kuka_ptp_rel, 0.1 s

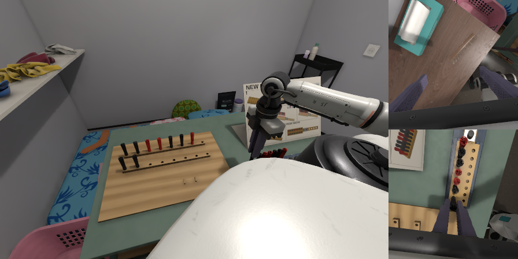R joints 101 127 -99 123 -95 94 -53, 179 -540 876, 0 0 -100, -76 65 0, 16. L joints -42 130 44 82 119 -89 19, 491 385 1044, 0 0 -100, 0 -100 0, 128. Torso joints 327. Base. Head -55 38. Camera 119 -71 1309, 45 -65 -62, -82 -57 0

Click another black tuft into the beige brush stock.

R: PTP_REL {A1 -0.10, A2 0.18, A3 -0.25, A4 0.06, A5 -0.17, A6 -0.32, A7 -0.10}
R: GRIP(11.9)
